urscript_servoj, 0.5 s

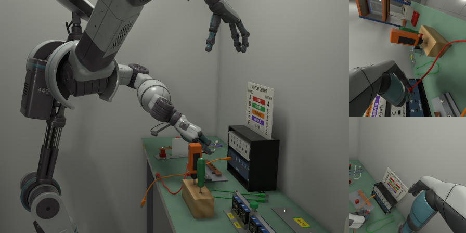R joints 19 122 22 123 108 -66 43, 500 -333 1457, 0 0 -100, 100 0 0, 119, tips 21 -14 152, 30 130 154, 6 130 155. L joints 96 24 -107 126 11 -53 27, 538 -188 1034, 72 -9 -68, 4 100 -9, 0, tips 20 -46 153, 28 -73 156, 9 -56 78. Torso joints 544. Base. Camera -345 -1419 1470, 50 85 -19, 86 -50 2
servoj([0.3368, 2.1298, 0.3831, 2.1455, 1.8831, -1.1486, 0.7581]) # right
rq_move(0) # right
set_thumb([0.021, -0.014, 0.152]) # right
set_index([0.030, 0.130, 0.154]) # right
set_middle([0.006, 0.130, 0.155]) # right
servoj([1.6722, 0.4133, -1.8653, 2.1923, 0.1965, -0.9270, 0.4666]) # left
rq_move(255) # left
set_thumb([0.020, -0.046, 0.153]) # left
set_index([0.028, -0.073, 0.156]) # left
set_middle([0.009, -0.056, 0.078]) # left
set_torso([0.544])
set_base([0.000, 0.000, 0.0000])

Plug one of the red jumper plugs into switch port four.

servoj([0.3383, 2.1299, 0.3837, 2.1452, 1.8843, -1.1500, 0.7575]) # right
servoj([1.6812, 0.4243, -1.9309, 1.9376, 0.2370, -0.4615, 0.3327]) # left
set_thumb([0.027, -0.074, 0.142]) # left
set_index([0.030, -0.043, 0.143]) # left
set_base([0.000, 0.000, 0.0002])
